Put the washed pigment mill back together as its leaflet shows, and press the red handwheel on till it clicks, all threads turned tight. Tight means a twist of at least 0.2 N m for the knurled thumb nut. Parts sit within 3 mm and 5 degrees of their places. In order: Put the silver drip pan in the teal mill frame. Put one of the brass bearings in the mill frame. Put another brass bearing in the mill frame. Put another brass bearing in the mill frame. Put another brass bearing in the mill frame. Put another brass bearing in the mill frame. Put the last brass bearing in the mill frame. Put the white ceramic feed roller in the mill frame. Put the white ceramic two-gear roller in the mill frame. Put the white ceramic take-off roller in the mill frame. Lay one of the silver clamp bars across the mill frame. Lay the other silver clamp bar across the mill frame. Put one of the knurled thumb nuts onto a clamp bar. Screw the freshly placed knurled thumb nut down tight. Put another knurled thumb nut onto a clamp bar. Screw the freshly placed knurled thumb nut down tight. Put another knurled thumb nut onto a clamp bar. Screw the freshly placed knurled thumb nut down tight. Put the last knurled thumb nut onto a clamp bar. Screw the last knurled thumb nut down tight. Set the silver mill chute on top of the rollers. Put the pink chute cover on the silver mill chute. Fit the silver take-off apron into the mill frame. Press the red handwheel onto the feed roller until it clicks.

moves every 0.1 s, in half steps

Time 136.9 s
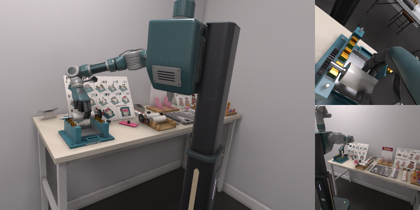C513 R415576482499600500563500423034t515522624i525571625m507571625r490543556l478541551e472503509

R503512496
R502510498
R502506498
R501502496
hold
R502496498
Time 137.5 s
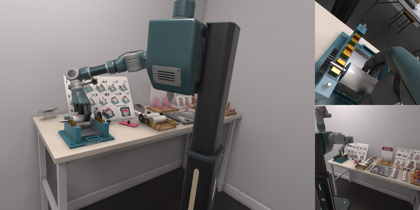C513 R415579482499600500563500423034t515522624i525571625m507571625r490543556l478541551e472506508

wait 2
R502500498t502518496i498490498m499492498
Rt500501500i500499500m500499500
Rt500499500i500501500m500501500
Rt500499500i500502500m500502500
Rt500499500i500502500m500502500
Rt500498500i500503500m500503500
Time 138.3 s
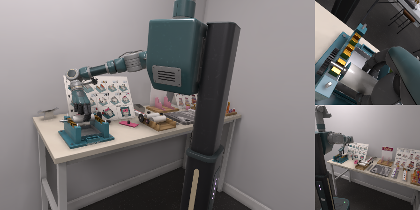C513 R415579482499600500563500423039t515519625i524573626m506573625r490543556l478541551e472506508

Rt500492500i500507500m500508500r500500503l500500502
Rt500494500i500506500m500506500r500499504l500499503
Rt500497500m500503500r500498507l501498506
Ri499501500l501498505
Rr500500503l500500503
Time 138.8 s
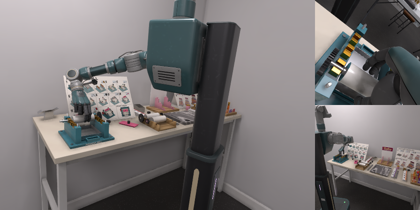C513 R415579482499600500563500423051t515514625i524580626m506579626r490541563l479539557e472506508

Rr500500502l500500502
Rr500500502l500500502
hold
Rr500500502
R502492498r500499501
R502482498
R502468498
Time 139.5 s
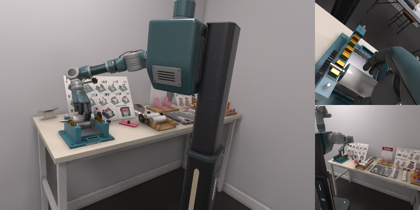C513 R415577482499600500563500423050t515514625i523580626m506579626r490540566l478539559e472505508

R504456500e506472513
R513450506t500499500i500501500m500501500e511466525
R527452519
R545464535
R561478551
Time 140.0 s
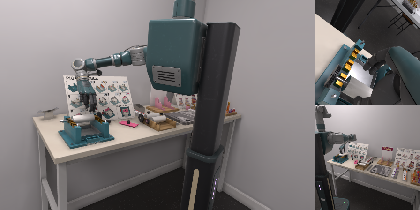C513 R422566488499600500564501423052t515513625i523580626m506580626r490540566l478539559e478497517

R576490561e567484568
R585494568e577484569
R590498571e583486564
R590500573e586492558
R588498574e585490550
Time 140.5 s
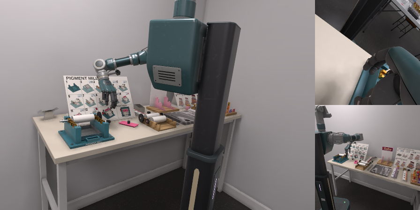C513 R444565507498600500563501423052t515513625i523580626m506580626r490540566l478539559e498494535

R590498571e586492544
R590498571e581492536
R590500571e580492530
R590500571
R590498571500500498500
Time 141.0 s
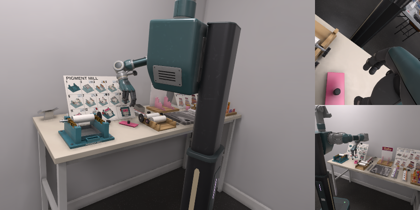C513 R467565526498600500563501423052t515513625i523580626m506580626r490540566l478539559e522491545

R590498573
R590498573e578492510
R588500572502498498500e569492505
R585500570e569496502
R578510563e558500499
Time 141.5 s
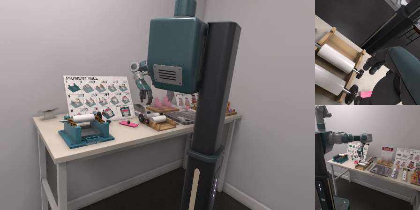C513 R490565545499600500564501423052t515513625i523580626m506580626r490540566l478539559e542490547

R567526552e538506499
R549542536500500498500
R529558523
R513560508
R504552500
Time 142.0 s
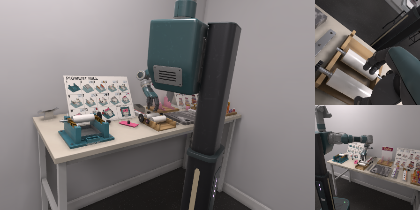C513 R499578553500600500564500423052t515513625i523580626m506580626r490540566l478539559e547493547

R502534498
R502516498
hold
hold
hold
R500504496
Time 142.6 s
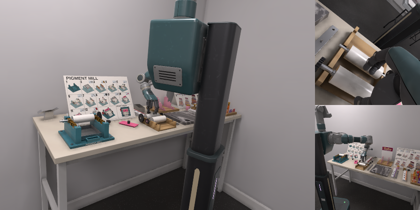C513 R499582553500600500564500423052t515513625i523580626m506580626r490540566l478539559e546495547

R500512496502502500500
R500520498
R500524498
R501526496
R501524496
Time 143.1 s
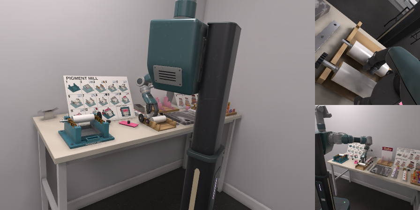C513 R499588553500600501563500423052t515513625i523580626m506580626r490540566l478539559e544497546

R502518498
R502512498
R501508496m500503500
hold
Rm500505501
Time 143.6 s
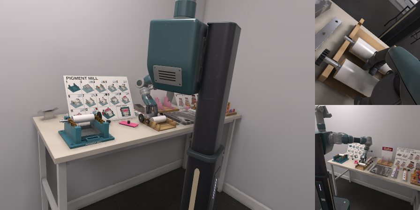C513 R498590553500600500563500422051t515513625i523580626m506577625r490540566l478539559e543499546

Rt500503500i500497500m500499501
R503500496t500505500i500495500m500496501
Rt500505500i500495500m500495500
Rt500505500i500494500m500494500
Rt500505500i500494500m500494500
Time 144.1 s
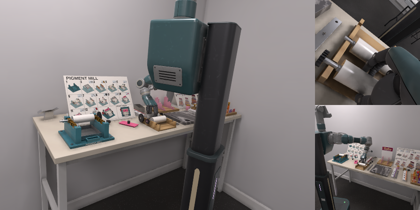C513 R499590553500600501563500422041t515518625i523575626m506572626r490540566l478539559e543499546

Rt500505500i500494500m500494500
Rt500500499i500494500m500500499
Rt500507499i500496499m500495498
Rt501521495i499491497m499489496r500501498l501500498
Rt503533490i498485495m499483494r500500497
Rt503535488i498483495m499482493l501500497
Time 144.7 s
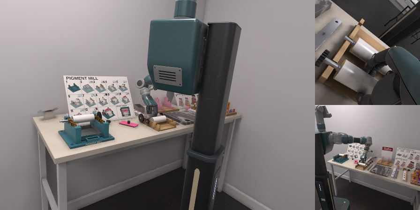C513 R499590553500600501563500422034t515521624i523570625m506570625r490540564l479539557e543499546

Ri498483495r500500497
Rr500500497l501500498
Rr500500497l500500498
Rr500500497l500500498
R500496496
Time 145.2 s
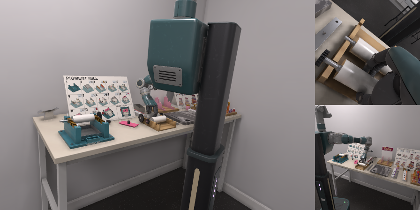C513 R499590553500600501563500423033t515522624i523570625m506570625r490540560l479539554e543499546

R500490496r500501497l500501498
R500480498e498488502
R500462498
R501446496r500501499l500501498
R501426496
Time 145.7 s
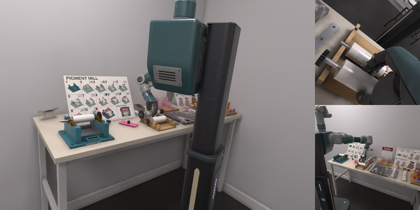C513 R499583553500600501563501423033t515522624i523570625m506570625r490541557l478541552e545496547

R500414498
R493410493r499501499l500501500
R486416482502500502500
R471432465509500505500e508474501
R457450449511500509500
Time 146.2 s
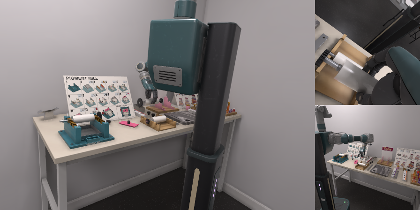C513 R496564550498600503563504423033t515522624i523570625m506570625r490542556l478542551e550489547

R441472431516500512500
R432488420518500516500
R427496412520498518500e460496503
R425496413518498518500e450494502
R422496411518500518500e437494500
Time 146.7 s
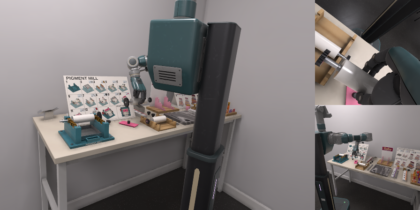C513 R478561531486597519562524426033t515522624i523570625m506570625r490542556l478542551e542487547

R424498411519500520500e431498496
R424498411521500520500e425498493
R427496412520500518500e420498490
R425496413518498518500e409498481
R425498413518498518500e402498474
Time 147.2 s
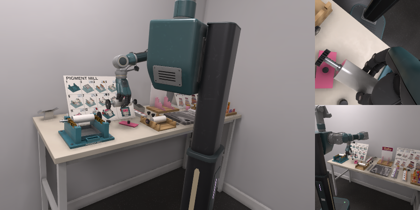C513 R455562508470588537556548433033t515522624i523570625m506570625r490542556l478542551e521486545

R424498411521500520500e397496464
R424496411521500520500e398496458
R426498410518500518500e397502448
R427498412518498518500e400502440
R427500414520498518500e403500431
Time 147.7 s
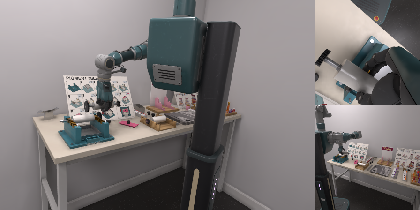C513 R435562486457574552548567443033t515522624i523571625m506570625r490542556l478542551e493486532

R429502416520498518500e408504425
R437508427516500516500e422508427
R450520440514500512500
R469534462509500509500
R485540476505498505500
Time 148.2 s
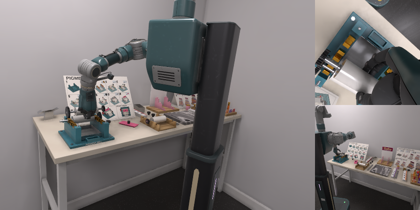C513 R421566472450563560540578452033t515522624i523571625m506571625r490542556l478542551e475489515

R495538491
R500530496
R502516498
hold
hold
R504502501500502500500
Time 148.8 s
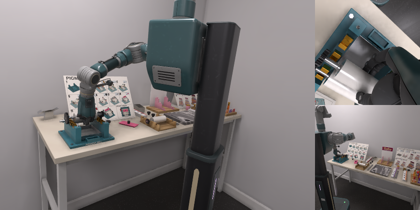C513 R420573471449562560540579453033t515522624i523571625m506571626r490542556l478542551e473494513

R505508507
R505512505502502500500
R502510502
R501512496
R501514496
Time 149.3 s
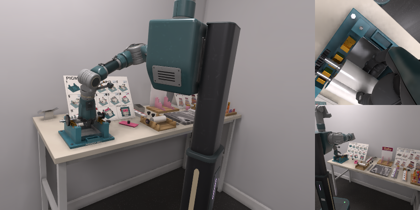C513 R421576473450561561539579453033t515522624i523571625m506571626r490542556l478542551e474496513

R501514496
R501512496
R501508496
R501504496
hold
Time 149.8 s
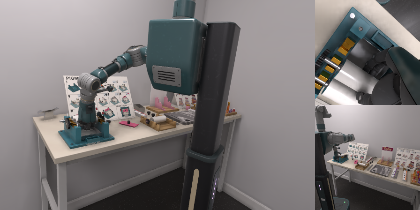C513 R421580472450561561539579453033t515522624i523571625m506571626r490542556l478542551e473498512

hold
R502500498t502525493i499486497m500486495r500501499
Rt500509498i500495499m500495498r500501500
Rt500499500i500501500m500501500r500499500
Rt500499500i500501500r500499500
Rt500499500i500502500m500502500
Rt500499500i500502500m500502500
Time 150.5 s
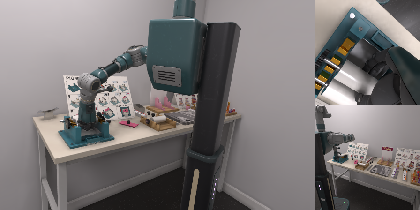C513 R421580472450561561539579453038t515519624i524573625m506573626r490542556l478542551e473498512

Rt500495500i500506500m500505500r500500501l500499501
Rt500492500i500507500m500507500r500498503l500500503
Rt500495500i500504500m500505500r500499506l500499504
Rt500498500r500499504l501498506
Rt500501500r500500503
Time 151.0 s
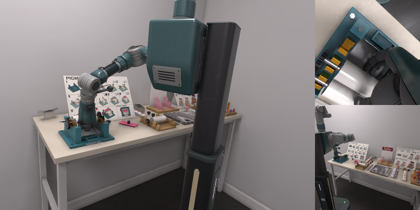C513 R421580472450561561539579453051t515513624i524579626m506579626r490540562l478540557e473498512

Rr500500502l500500502
Rr500500502l500500502
R500498498r500500502
Rr500500502
Rr500500502
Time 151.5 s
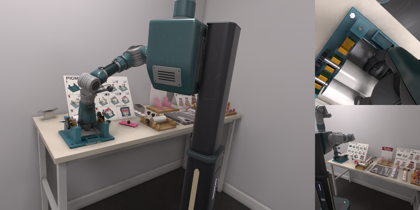C513 R421580472450561561539579453050t515514624i524579626m506579626r490540565l478540559e473498512

hold
Rr500500501l501499500
R505494491
R512486486
R516474480
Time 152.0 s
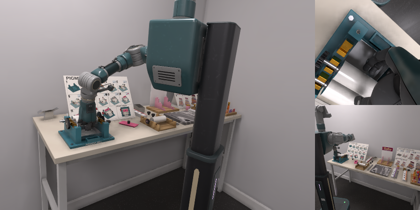C513 R422578471450561561539579453050t515514624i524579626m506579626r490540566l479539559e473497512

R517464478
R517452478e496470499
R516444486t500499500i500501500m500501500e501462506
R520446501496502499500e512466519
R531454520493502495500
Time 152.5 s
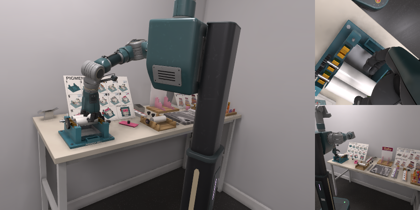C513 R427565468451563560540578451051t515513624i524580626m506580626r490540566l479539559e474490514

R548466542489500489500i500501500
R561478557486500488500
R575488567482500484500
R581496570480500482500
R584498574480500482500
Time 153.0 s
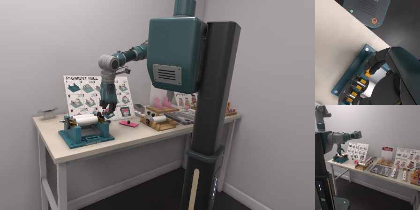C513 R443562482458575551548566442052t515513624i524580625m506580626r490540566l479539559e493487532

R584498574482500484500
R584496572482500482500
R584498572482500482500e614496544
R582498574480502482500e617496534
R582498574480502482500
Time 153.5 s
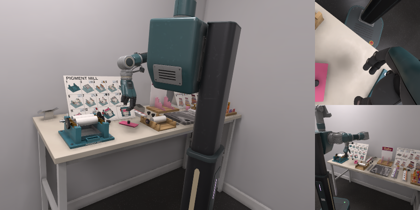C513 R467562503471590534557545431052t515513624i524580625m506580626r490540566l479539559e523486545

R584498574482500482500
R584498574482500482500
R582498574482500482500
R582498574480500482500
R584498572479500480500
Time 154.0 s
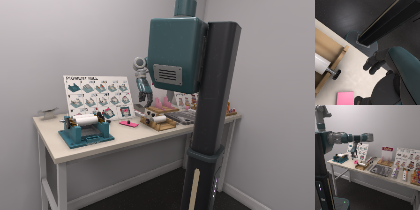C513 R487562521483597519562525425052t515513624i524580625m506580626r490540566l479539559e550487547

R584498572481500480500
R577504569484500482500
R573512566484500484500
R559530551486500488500
R543548537491500491500
